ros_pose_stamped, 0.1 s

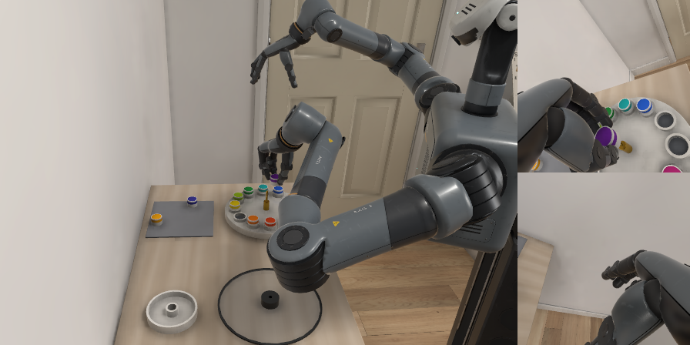R 546 -265 318, 0 0 -100, 100 0 0, 96, tips 17 -13 122, 29 106 123, 6 107 125, -18 107 121. L 469 -47 131, 1 -1 -100, -78 63 -1, 21, tips 17 -29 123, 25 -67 124, 6 -66 124, -13 -42 57. Base. Camera 233 921 666, 25 -85 -47, -95 -30 4
right_pose: {position: {x: 0.5460, y: -0.2646, z: 0.3177}, orientation: {x: -0.708, y: -0.707, z: 0.000, w: 0.000}}
right_gripper: {position: 0.0960}
right_thumb: {thumb_x: 0.0169, thumb_y: -0.0127, thumb_z: 0.1219}
right_index: {index_x: 0.0291, index_y: 0.1059, index_z: 0.1235}
right_middle: {middle_x: 0.0056, middle_y: 0.1070, middle_z: 0.1246}
right_ring: {ring_x: -0.0180, ring_y: 0.1068, ring_z: 0.1211}
left_pose: {position: {x: 0.4685, y: -0.0474, z: 0.1309}, orientation: {x: -0.430, y: 0.903, z: -0.006, w: 0.004}}
left_gripper: {position: 0.0209}
left_thumb: {thumb_x: 0.0169, thumb_y: -0.0292, thumb_z: 0.1233}
left_index: {index_x: 0.0253, index_y: -0.0670, index_z: 0.1244}
left_middle: {middle_x: 0.0056, middle_y: -0.0662, middle_z: 0.1243}
left_ring: {ring_x: -0.0135, ring_y: -0.0422, ring_z: 0.0571}
base: {forward: 0.0000, left: 0.0000, turn_left: 0.000}

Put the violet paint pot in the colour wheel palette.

left_pose: {position: {x: 0.4308, y: -0.0747, z: 0.1087}, orientation: {x: -0.428, y: 0.904, z: -0.005, w: 0.003}}
left_gripper: {position: 0.0065}
left_thumb: {thumb_x: 0.0179, thumb_y: -0.0382, thumb_z: 0.1212}
left_index: {index_x: 0.0254, index_y: -0.0623, index_z: 0.1234}
left_middle: {middle_x: 0.0056, middle_y: -0.0617, middle_z: 0.1229}
left_ring: {ring_x: -0.0133, ring_y: -0.0415, ring_z: 0.0578}
